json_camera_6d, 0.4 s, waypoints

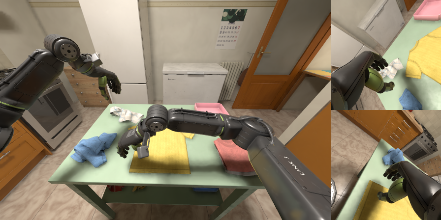R -132 182 444, -1 81 59, -99 -7 8, 48, tips 15 15 125, 21 78 126, 4 78 125, -12 79 122, -27 81 110. L -244 -74 509, 0 81 58, -41 53 -74, 48, tips 15 -15 125, 21 -79 126, 4 -78 125, -12 -79 122, -28 -81 109. Base. Camera 1307, 0 -81 -58
{"right": {"position": [-0.132, 0.182, 0.444], "rotation": [-0.111, 0.588, -0.801, -0.994, -0.074, 0.083], "gripper": 0.048, "thumb": [0.015, 0.015, 0.125], "index": [0.021, 0.078, 0.126], "middle": [0.004, 0.078, 0.125], "ring": [-0.012, 0.079, 0.122], "little": [-0.027, 0.081, 0.110]}, "left": {"position": [-0.244, -0.074, 0.509], "rotation": [0.913, 0.240, -0.331, -0.409, 0.529, -0.744], "gripper": 0.048, "thumb": [0.015, -0.015, 0.125], "index": [0.021, -0.079, 0.126], "middle": [0.004, -0.078, 0.125], "ring": [-0.012, -0.079, 0.122], "little": [-0.028, -0.081, 0.109]}, "base": [0.000, 0.000, 0.000]}

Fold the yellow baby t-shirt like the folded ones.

{"right": {"position": [-0.134, 0.190, 0.450], "rotation": [-0.111, 0.587, -0.802, -0.994, -0.070, 0.086], "gripper": 0.033, "thumb": [0.016, 0.028, 0.123], "index": [0.021, 0.068, 0.125], "middle": [0.004, 0.072, 0.125], "ring": [-0.012, 0.073, 0.122], "little": [-0.027, 0.075, 0.109]}, "left": {"position": [-0.230, -0.043, 0.551], "rotation": [0.760, 0.380, -0.527, -0.650, 0.440, -0.620], "gripper": 0.031, "thumb": [0.016, -0.024, 0.123], "index": [0.021, -0.072, 0.125], "middle": [0.004, -0.074, 0.125], "ring": [-0.012, -0.076, 0.122], "little": [-0.028, -0.078, 0.109]}, "base": [0.000, 0.000, 0.000]}
